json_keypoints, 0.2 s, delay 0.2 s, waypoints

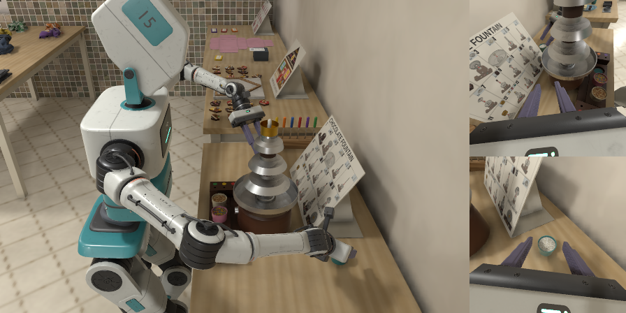R 670 -194 71, 48 59 -64, 78 -63 0, 80. L 458 186 196, 38 -66 -64, -87 -50 0, 37. Base. Camera 336 -1056 910, 1 86 -51, 100 -2 0
{"right": {"points": [612.0, -265.4, 148.1, 631.2, -162.8, 70.8, 708.5, -225.6, 70.7]}, "left": {"points": [412.7, 265.2, 273.1, 433.9, 171.5, 195.9, 482.9, 199.6, 195.9]}, "base": [0.0, 0.0, 0.000]}

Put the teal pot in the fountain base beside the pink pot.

{"right": {"points": [615.5, -261.8, 137.1, 634.0, -158.9, 59.9, 711.6, -221.4, 59.6]}, "left": {"points": [412.2, 265.6, 272.2, 433.3, 171.5, 195.3, 482.6, 199.3, 195.6]}, "base": [-0.2, 0.0, 0.000]}
